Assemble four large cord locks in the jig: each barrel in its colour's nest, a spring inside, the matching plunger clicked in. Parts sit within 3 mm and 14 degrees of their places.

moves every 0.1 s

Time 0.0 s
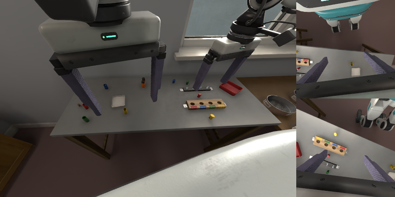C550 R561573332500600500405500470128e616502281 L484554292500600500405500470128e412501273

hold
B500500498
B500500494
B501500487
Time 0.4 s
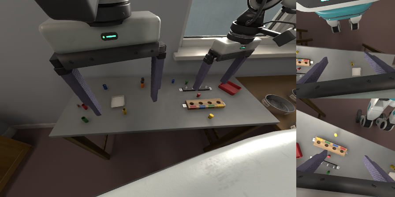C550 R561573332500600500405500470128e616502282 L484554292500600500405500470128e412501273

B502500480
B502500474
R501500500 B502500468
B502500462
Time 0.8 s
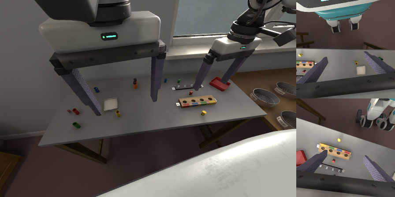C550 R561573332500600500405500470128e615502283 L484554292500600500405500470128e412501272

L501500500 B503500457
B503500451
B503500446
B504500441
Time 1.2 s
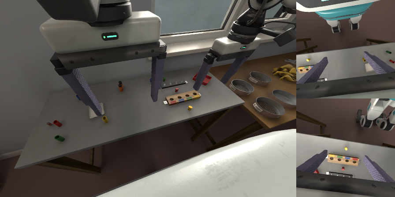C550 R561573332500600500405500470128e615502283 L484554292500600500405500470128e411501271

R501500499 B504499437
B504499433
B504500429
B505500426
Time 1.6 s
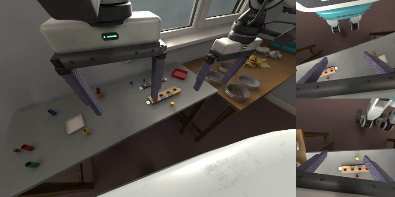C550 R562573332500600500405500470128e615503284 L484554292500600500405500470128e411501270

L500500500 B505500423
B505500421
B505500419
B505499418
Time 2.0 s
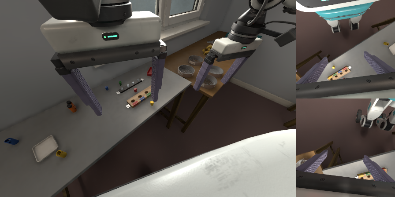C550 R562573332500600500405500470128e615503284 L484554292500600500405500470128e411501270

B506499417
B506500417
B505500417
B505499418
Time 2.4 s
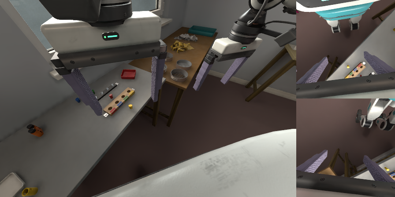C550 R562573332500600500405500470128e615503284 L484554292500600500405500470128e411501270

B505499419
B505500421
B505500423
B505500426
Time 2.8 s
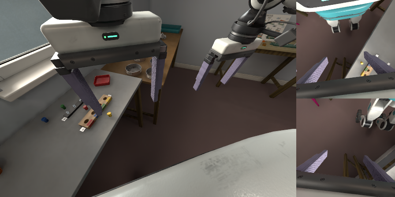C550 R562573332500600500405500470128e615503284 L484554292500600500405500470128e411501270

B504500429
B504500432
B504499436
B504499441
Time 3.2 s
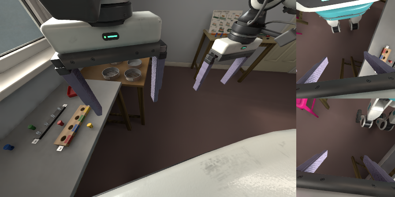C550 R562573332500600500405500470128e617503281 L484554292500600500405500470128e413501273

B504500446
B503500451
R499500500 B503500456
B502500462
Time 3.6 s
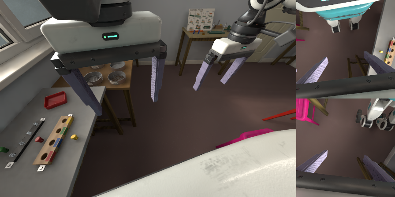C550 R561574332500600500405500470128e616503283 L484554292500600500405500470128e412501272

L499500500 B502500468
B502500474
B501500480
R499500501 B501500487
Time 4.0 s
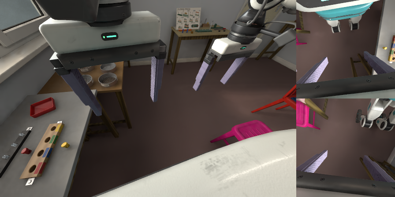C550 R561574332500600500405500470128e617502281 L484554292500600500405500470128e413501273

B500500493
B503500498
B510500500
B521500500
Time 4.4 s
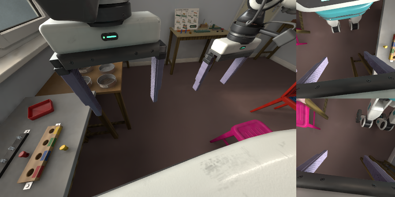C550 R561573333500600500405500470128e616502281 L484554292500600500405500470128e413501273

B533500500
B543500500
B551500500
B557500500
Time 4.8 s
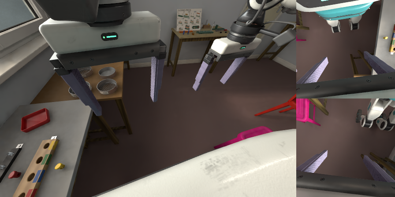C550 R561573332500600500405500470128e616502281 L484554292500600500405500470128e412501273

B561500500
B563500500
B564500501
B563500501
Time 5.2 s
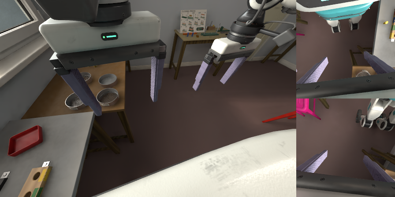C550 R561574332500600500405500470128e617502278 L484554292500600500405500470128e414501270

B560500500
B555500500
B548500500
B539500500
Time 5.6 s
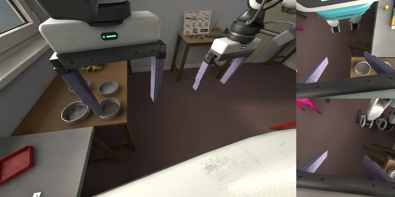C550 R561574332500600500405500470128e617502279 L484554292500600500405500470128e413501271

B529500500
B518500500
B508500500
B501500503
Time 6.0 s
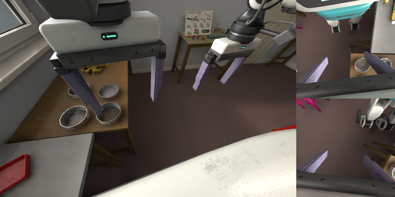C550 R561574332500600500405500470128e616502281 L484554292500600500405500470128e413501273

R500499499 B500500509
B501500516
B502500523
L499500500 B502500530
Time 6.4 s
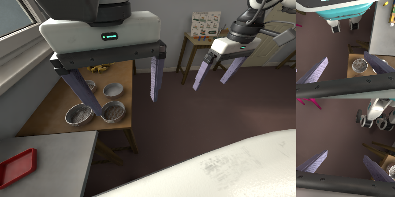C550 R561573332500600500405500470128e617502280 L484554292500600500405500470128e413501274

R499500500 B503500536
B503500542
B504500548
B504500553
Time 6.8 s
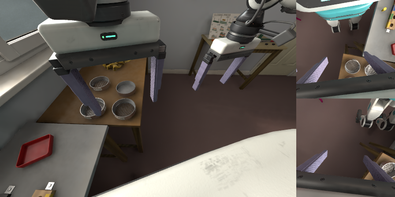C550 R561573332500600500405500470128e617502279 L484554292500600500405500470128e413501275

B504500558
L499500500 B504501563
R499500500 B505501568
B505500572
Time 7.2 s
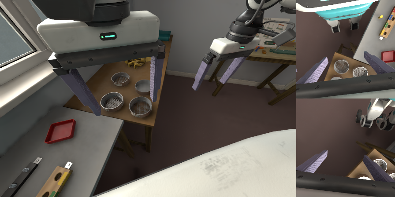C550 R561573333500600500405500469128e618502278 L484554292500600500405500470128e414501275

B505500575
B505500577
B506501579
B506501581
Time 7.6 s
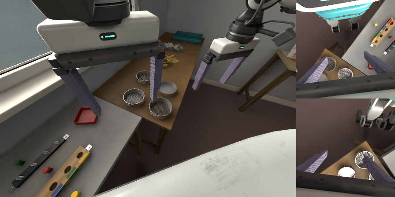C550 R561574333500600500405500470128e616502282 L484554292500600500405500470128e412501273

B506500582
B506500582
B506500582
B505501582
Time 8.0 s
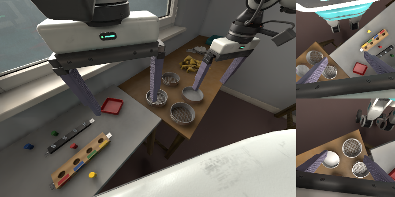C550 R561574332500600500405500470128e618501278 L484554292500600500405500470128e414501276

B505501581
B505501579
B505500576
B505500573
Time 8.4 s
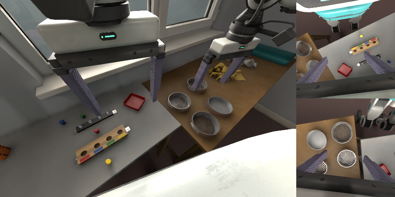C550 R561574332500600500405500470128e616501282 L484554292500600500405500470128e412501273

B505500569
B505500565
B505500561
B504500557
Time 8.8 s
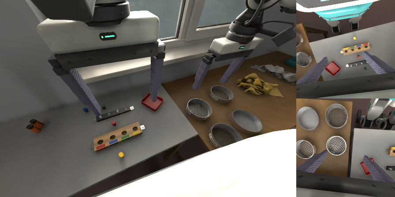C550 R561574332500600500405500470128e617501279 L484554292500600500405500470128e413501275

B503500551
B503500545
R501500500 L501500500 B503500539
R501500500 B502500533
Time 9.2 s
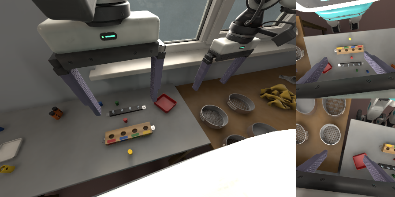C550 R561574333500600500405500470128e616502282 L484554292500600500405500470128e412501273

B502501527
B502500520
R500500500 B501500513
R501500500 B500500506
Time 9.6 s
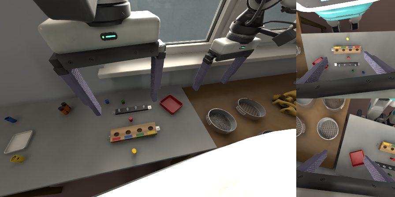C550 R561574332500600500405500470128e616502281 L484554292500600500405500470128e412501273

hold
hold
hold
L489503499500497500460
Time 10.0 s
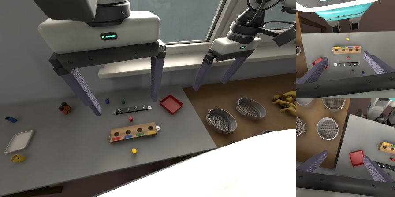C550 R561573332500600500405500470128e616502281 L483554292500600500405500469128e412501273

L477506498501494500460
L466509497502491501460
L458510496502489501500
L455511495501488501460
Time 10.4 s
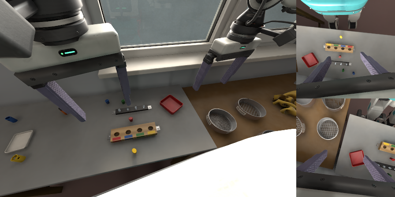C550 R561573332500600500405500470128e616502281 L467558290499600503410501455092e399504267

L455512495501487501460e464508474
L455512495502488502465
L455511495502488502500
L455511496501488502500
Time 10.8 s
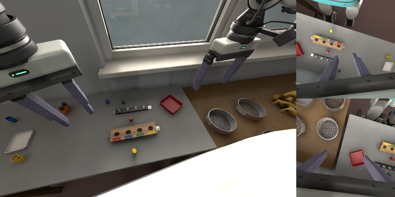C550 R561573332500600500405500470128e616502281 L447563288497600505421501439050e384509255

L454511496501488502500
L455511496501488502500
L455511495501488502500e479513467
L455512495501488503500e482512467
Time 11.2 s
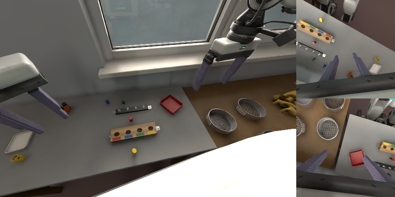C550 R561574332500600500405500470128e616502281 L430568286494600506431500427050e373516241

L455511496502487503500e484514467
L455511496502487502500e487515468
L455511496501488502500
L455512496501488502500
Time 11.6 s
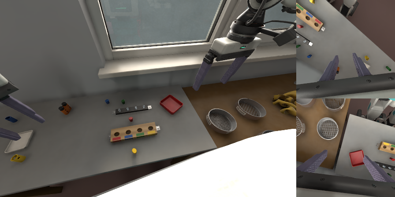C550 R561573332500600500405500470128e616502281 L407574284490599507449501414050e367522226

L455512495501488503500
L455511495501488503500
L455511496501488503500
L455511496501488503500
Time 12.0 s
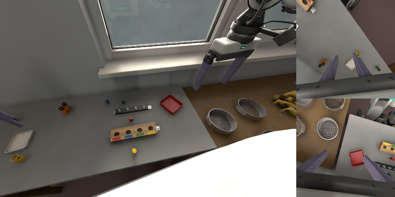C550 R561573332500600500405500470128e616502281 L390578282486599506463500407050e364529214

L454511496501488503500
L455512496500488502500
L455512496500487502500
L455511496501487503500
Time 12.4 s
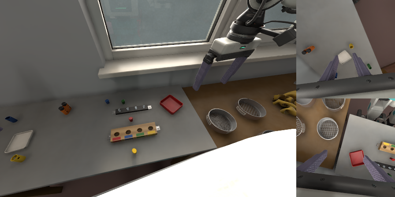C550 R561573332500600500405500470128e616502281 L367584280482598503484500401050e364533207

L455511495501488503500
L455511495500488503500
L455511496500488503500
L455511496500488503500
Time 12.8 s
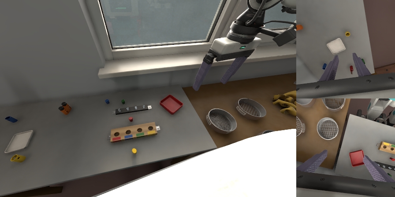C550 R561573332500600500405500470128e616502281 L349588278479598500501500400050e364535204

L455512496500488503500e501498503
L455512496500488503500
L456511497500488503500
L456513496500488503500
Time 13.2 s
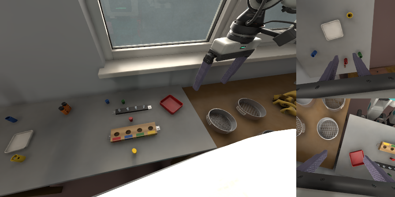C550 R561573332500600500405500470128e616502281 L327594276476597494522499402050e364535207

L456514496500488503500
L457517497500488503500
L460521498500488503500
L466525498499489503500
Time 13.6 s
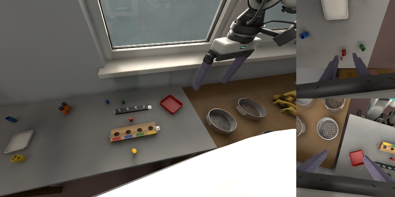C550 R561573332500600500405500470128e616502281 L308603273474596488540499408050e364535215

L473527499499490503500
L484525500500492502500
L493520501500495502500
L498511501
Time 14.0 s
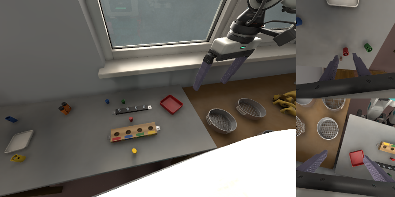C550 R561573332500600500405500470128e616502281 L302613273473595484549499413050e364539224

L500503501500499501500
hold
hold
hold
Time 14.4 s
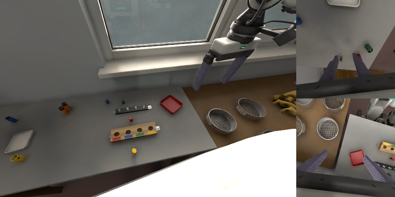C550 R561573332500600500405500470128e616502281 L302613273473595484550500413050e364539224

hold
hold
L499495493502499497500
L498490485504498493500
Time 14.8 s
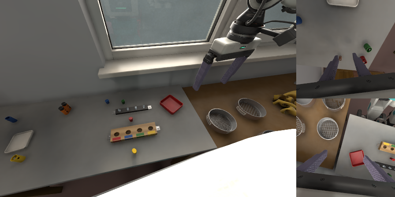C550 R561573332500600500405500470128e616502281 L302611271476596486551500414050e364539223

L496491473506497490500
L495496465507496489500
L494501463507496489500
L495504467507496489500
